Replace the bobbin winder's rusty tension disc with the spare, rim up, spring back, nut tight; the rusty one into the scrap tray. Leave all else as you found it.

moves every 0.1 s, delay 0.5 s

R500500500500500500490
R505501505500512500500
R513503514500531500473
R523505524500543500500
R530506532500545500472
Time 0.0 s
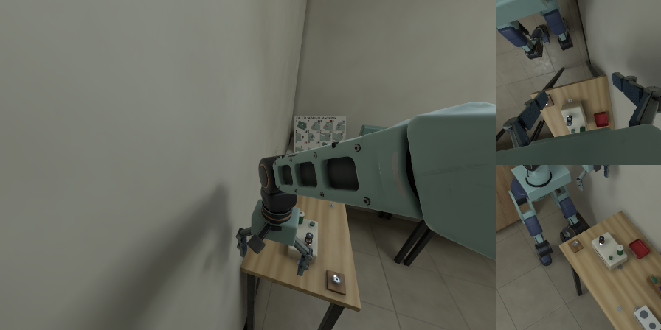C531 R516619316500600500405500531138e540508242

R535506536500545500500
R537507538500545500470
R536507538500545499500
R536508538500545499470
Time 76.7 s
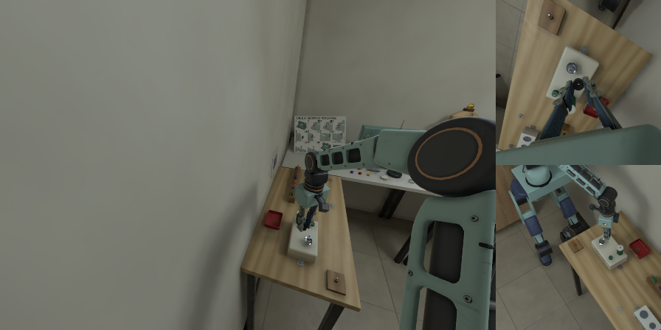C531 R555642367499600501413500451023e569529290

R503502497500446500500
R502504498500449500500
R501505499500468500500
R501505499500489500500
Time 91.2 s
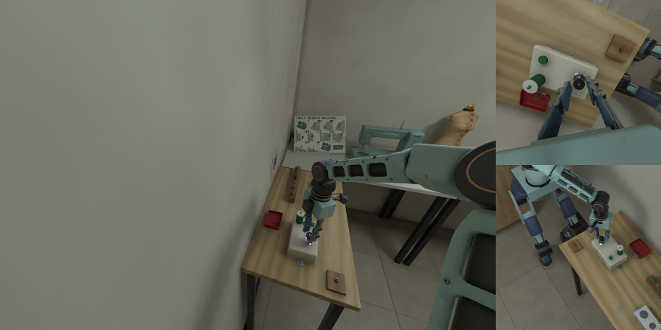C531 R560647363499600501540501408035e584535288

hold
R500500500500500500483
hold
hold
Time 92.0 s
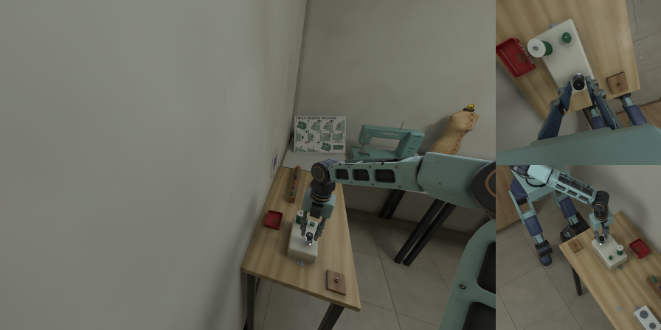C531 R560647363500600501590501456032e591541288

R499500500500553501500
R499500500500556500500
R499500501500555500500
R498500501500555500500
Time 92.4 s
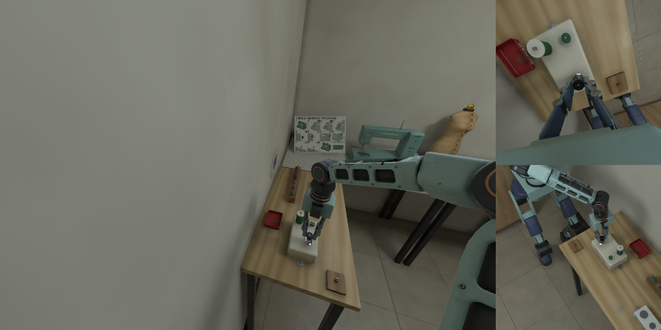C531 R560647363500600501589501454025e591540288

R498500501500556500500e484492501
R498500501500556501500
R499500502501555501500
R499500502501555500500
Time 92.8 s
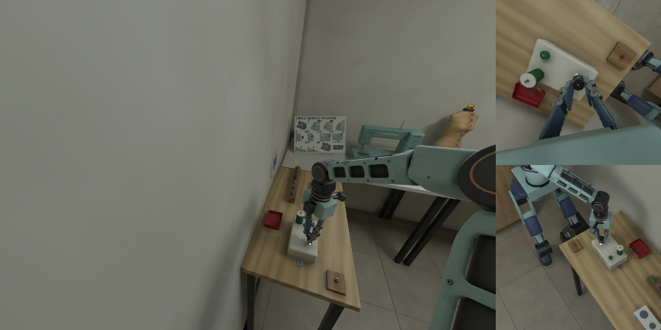C531 R560647363500600501534501406025e583535288

R499500502500556500500
R499501502500556500500
R499501502501556500500
R499501502501556500500
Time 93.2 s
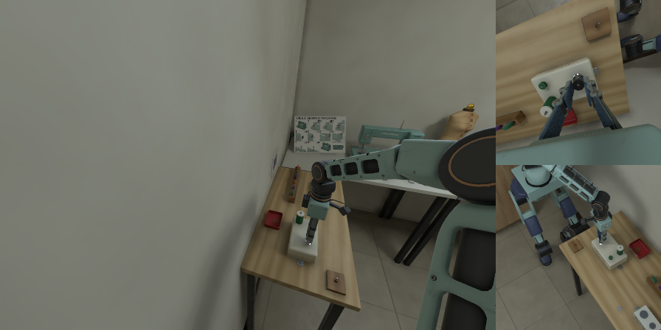C531 R560647363500600501453501412025e576531289

R499501503501556500500
R500501503501555500500
R500501503501555500500e488498502
R500501503501556500500
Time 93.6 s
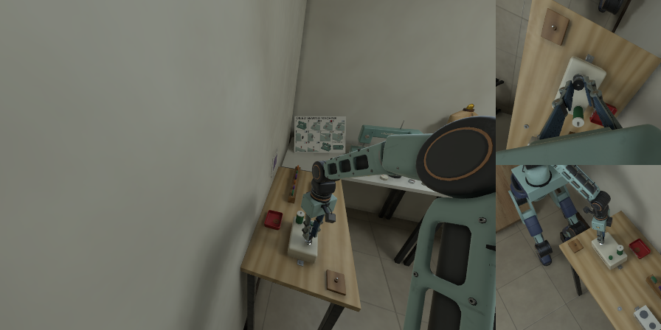C531 R560648363500600500403500475025e568529290

R500501502501555501500
R500501502501555501500
R500501502501555500500
R500501502500555500500
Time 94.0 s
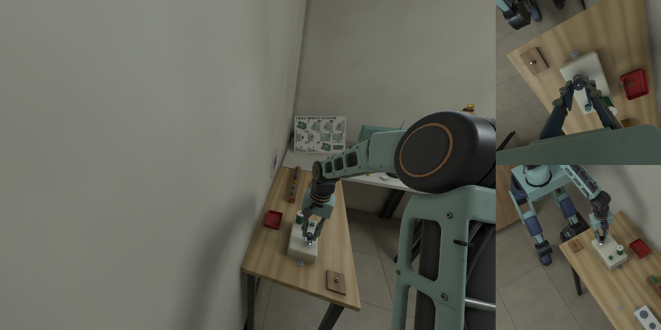C531 R560648363500600501417500555025e561527291

R500501502500556500500
R500501502500555500500
R500501501500556500500
R500501501500552500510
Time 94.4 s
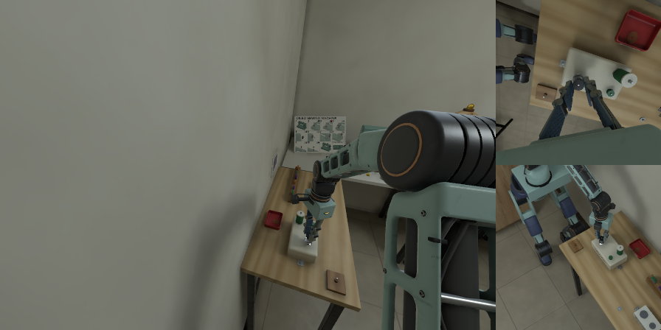C531 R560648363499600501486499599025e555526291

R500501501500533500500
hold
hold
R500500500500496500500
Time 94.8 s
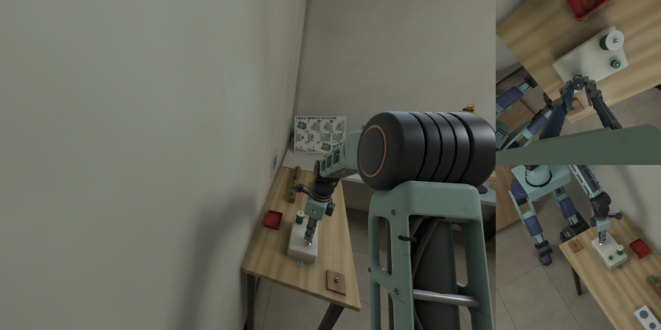C531 R560648363499600501564500577025e548526293

R500500500500477500500e509499498
R500500500500456499500
R501500500500447499500
R500500500500445500500
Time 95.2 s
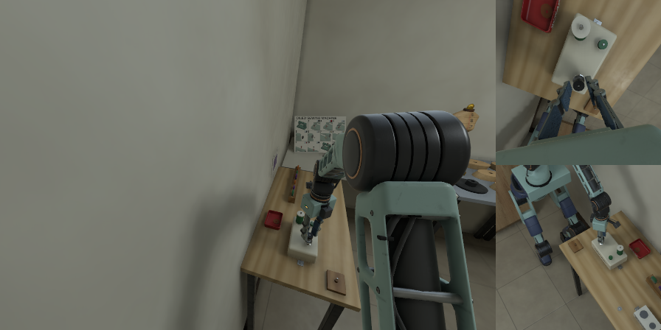C531 R560648363499600501593500537035e544527293

R500500500500445500500
R500500500500445500500
R500500500500444500500
R501500500500445500500e518501497
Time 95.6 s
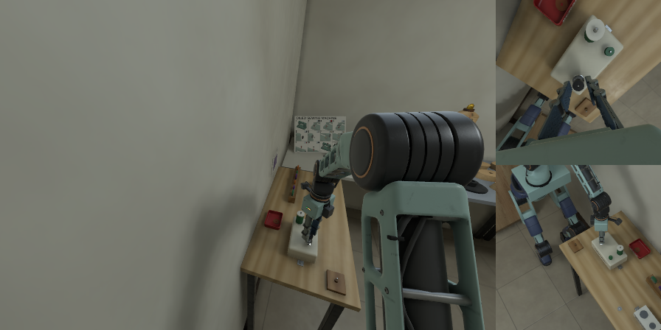C531 R560648363500600501575499566035e547526293

R500500499500445500500
R500500499500446500500
R500500500500445500500
R500500500500446500500
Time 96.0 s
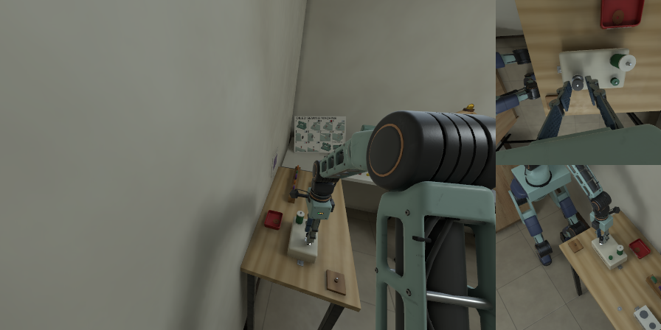C531 R560648363500600501500499600035e553526292

R500500500500445499500
R500500500500445499500
R500500500500445500500e520505498
R500500500500445500500
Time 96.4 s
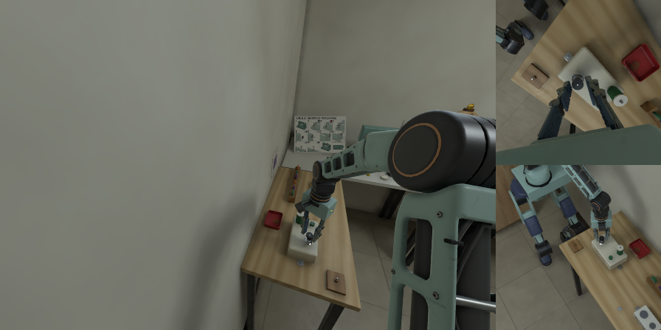C531 R560648363500600501426499567035e560527291

R500500500500445500500
R500500500500444500500
R500500500500444500500
R500501500500445499500
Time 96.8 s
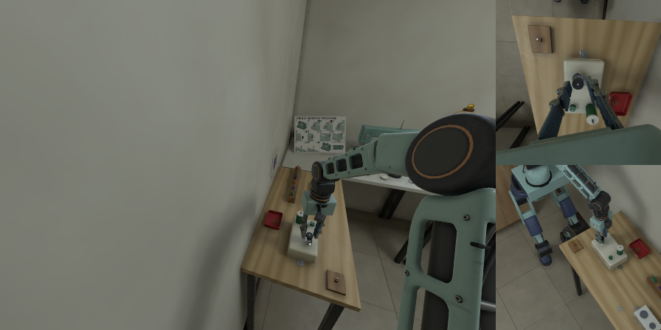C531 R560648363500600501400500491035e566528290

R500500500500445499500e519510498
R500500499500445500500
R501500500500446500500
R500500500500445500500
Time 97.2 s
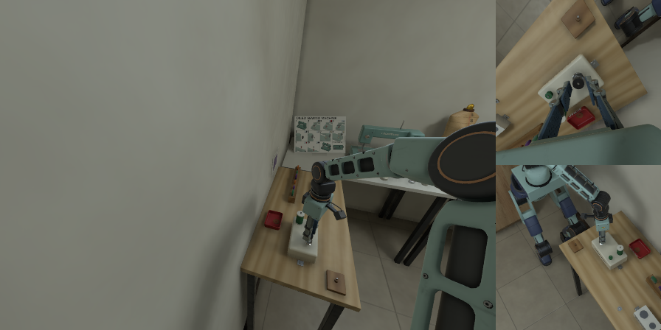C531 R560648363499600501440501420035e575531289

R499500500500445500500
R500500500500449500500
R500501500500469500500
R500501500500489500500
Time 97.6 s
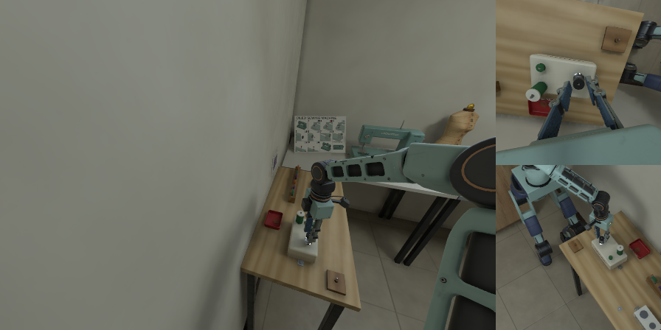C531 R560648363500600501520501402035e583535288

hold
hold
R500500500500501500483
hold
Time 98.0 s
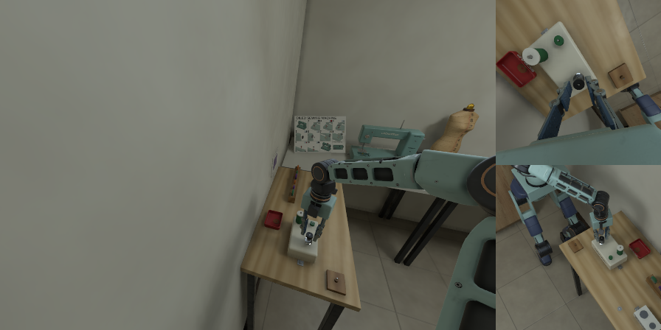C531 R560647363499600501585501447035e590540288

hold
hold
hold
R499500501500500500492
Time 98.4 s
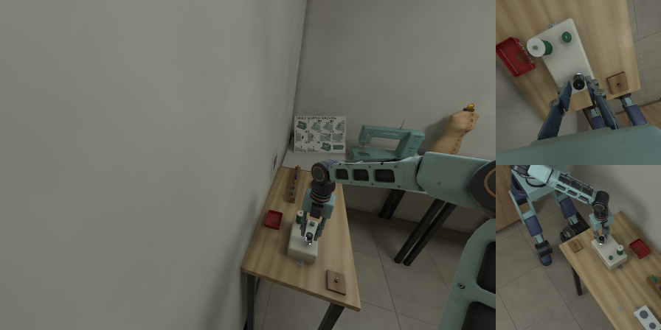C531 R560648363499600501590501456035e591540288

R499500501500503500500
R499500501500523500500e496496500
R499500501501544500500
R499500501501554500500
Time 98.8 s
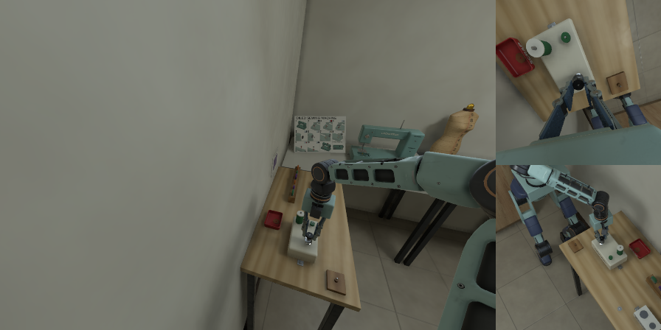C531 R560648363500600501589501455025e590540288

R499500501500556501500
R499500501500556501500
R499500501500556500500
R499500501500556500500
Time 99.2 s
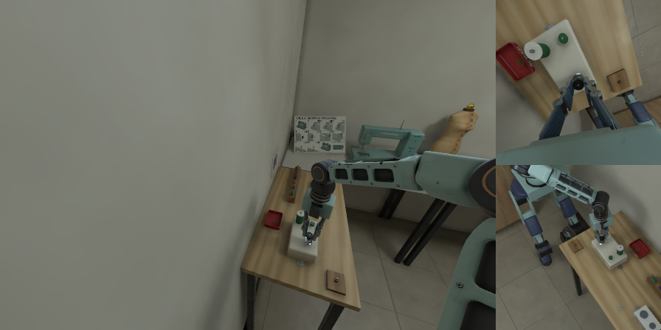C531 R560648363500600501582501443024e590540288

R499500501500555500500
R499500501500555500500e484493501
R499500501500557500500
R499500501500556500500
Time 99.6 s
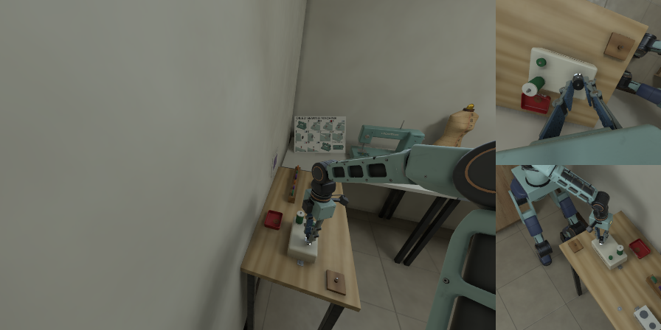C531 R560648363499600501515501401024e582535289

R499500501501556500500
R499500501501556501500
R499500501500556501500
R499500501500555500500
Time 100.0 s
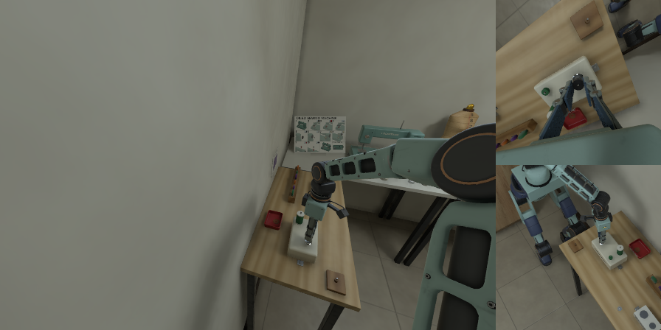C531 R560648363500600501437501423024e574531289

R499501501500555500500
R499501500500556500500
R499501501500555501504e488498501
R498501501500555501500
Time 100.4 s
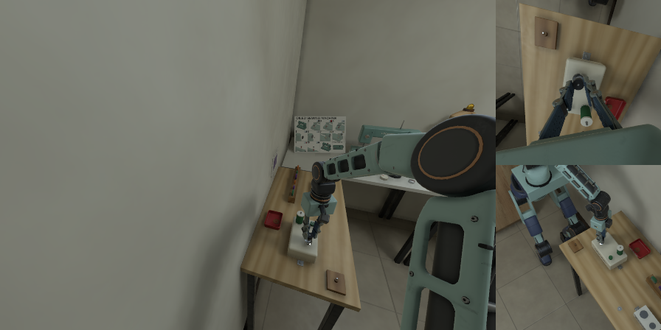C531 R560648363500600501400500496024e566528290

R498501501500555501500
R498501501501556500500
R498501501501555500500
R498501502500555501500
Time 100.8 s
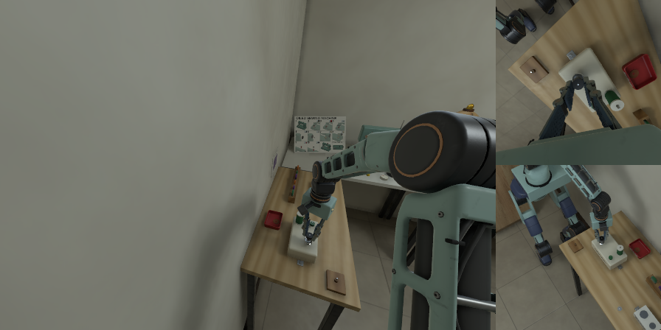C531 R560648363500600501430499572023e559527291

R498501502500556501500
R498501502501555500500e487501502
R498501502501551500511
R498501503501533500500
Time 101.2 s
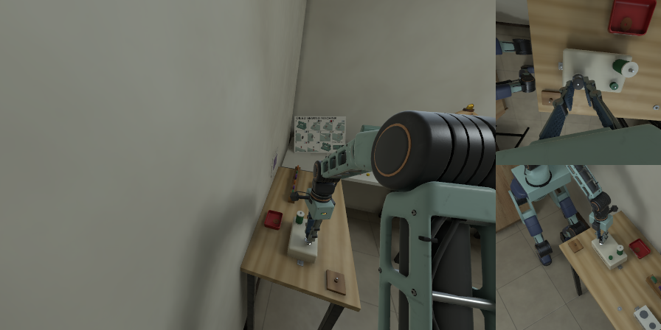C531 R560648363500600501506499600023e553526292

R499501503500512500500
R501500500
R501500499500496500500
R500500499500476500500
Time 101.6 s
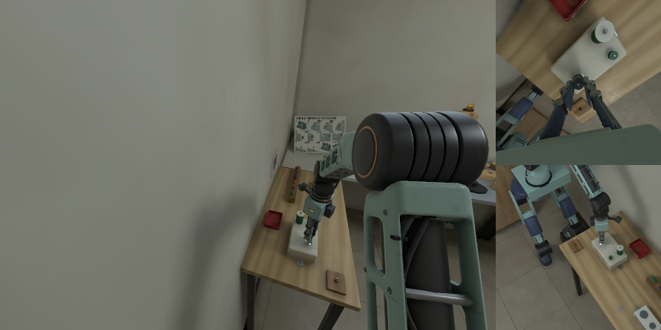C531 R560648363500600501578500563023e547526293

R500500500500456500500
R500499500500447500500
R500500500500445500500
R500500500500444500500
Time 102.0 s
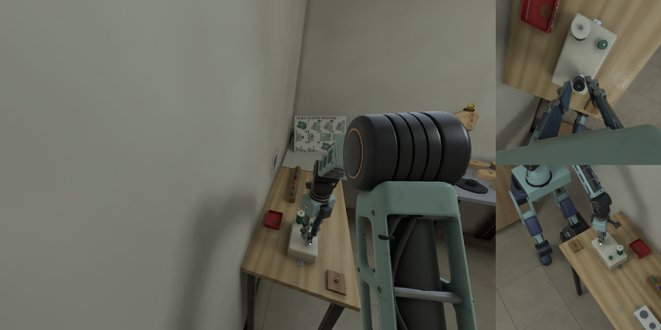C531 R560648363500600501593500537035e544527293

R500500500500445500500
R500500499500444500500
R500500499500444500500e519500497
R500500500500445500500
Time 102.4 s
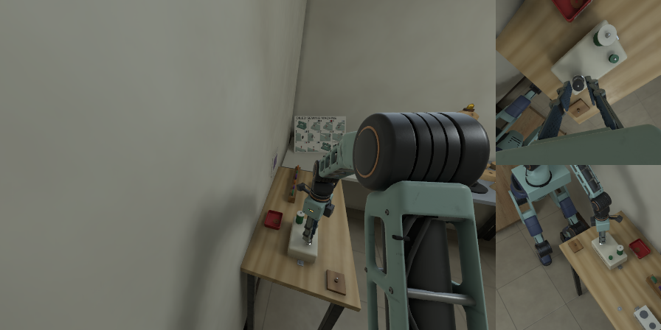C531 R560648363500600501560499580035e548527293

R501500500500445500500
R500500500500445500500
R500500500500445500500
R500500500500444500500
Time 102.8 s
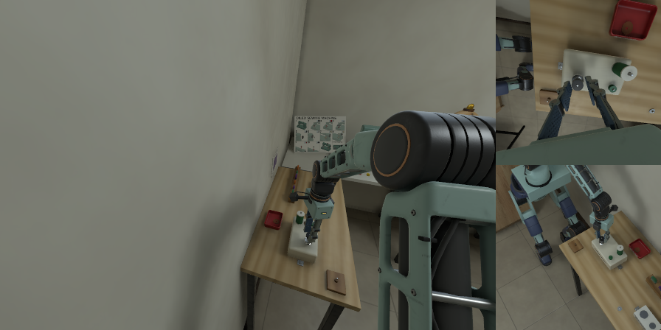C531 R560648363500600501480499598035e555527292

R500500500500445500500
R500500500500445500500
R500500500500446500500e519506497
R501500500500445500500
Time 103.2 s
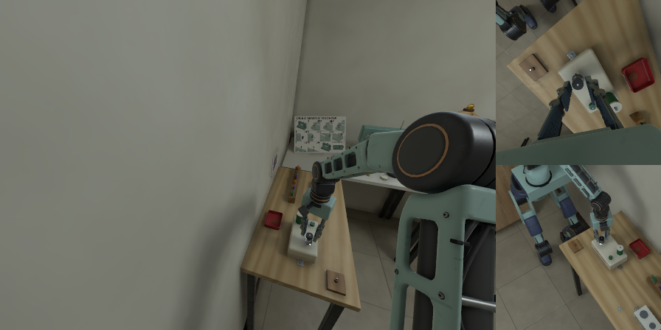C531 R560648363500600501414499551035e562527291

R501500500500445500500
R500500500500445499500
R500500500501445499500
R500500500500446500500
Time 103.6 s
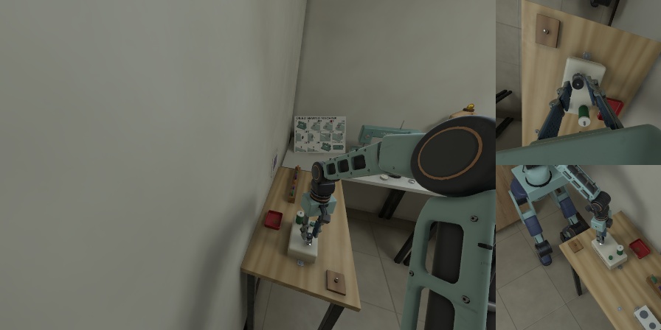C531 R560648363500600501404500470035e569529290

R500500499500445500500e521511499
R500500500500444500500
R500500500500445500500
R499500500500445500500
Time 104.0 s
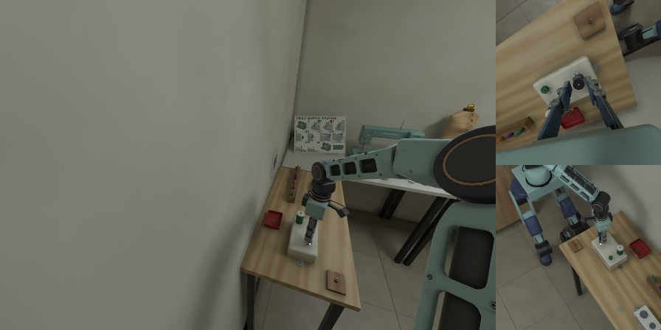C531 R560648363500600501459501409035e576532289

R500500500500449500500
R500500500500468500500
R500500500500489500500
hold
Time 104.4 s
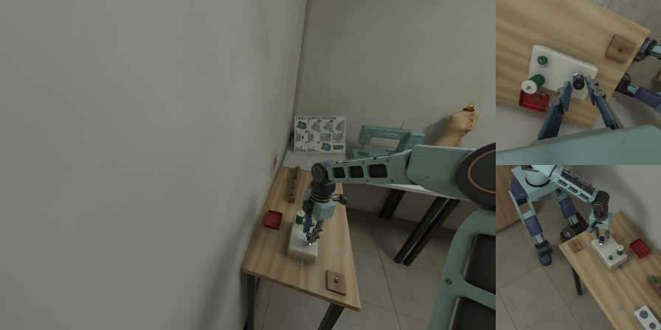C531 R560648363500600501540501408035e585536288

hold
R500500500500501500465
hold
hold
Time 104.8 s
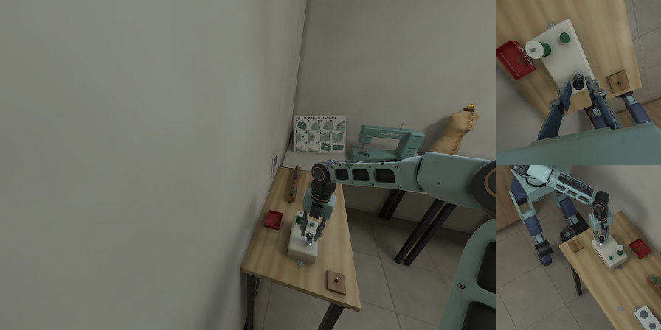C531 R560648363499600501589501454035e591540288

hold
hold
hold
hold
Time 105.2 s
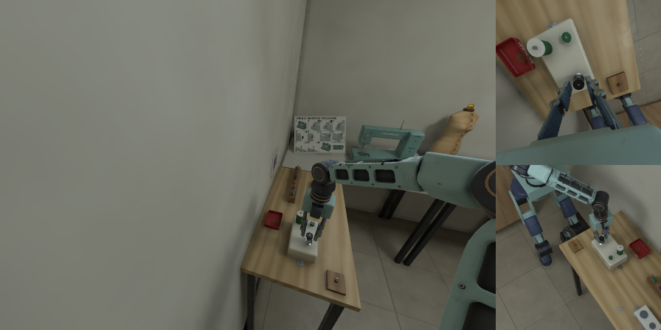C531 R560648363499600501590501456033e591540288

hold
R500500500500523500500
R500501500500546500500e487491501
R499501500500554500500
R499501501500555500500
R499501501500555500500
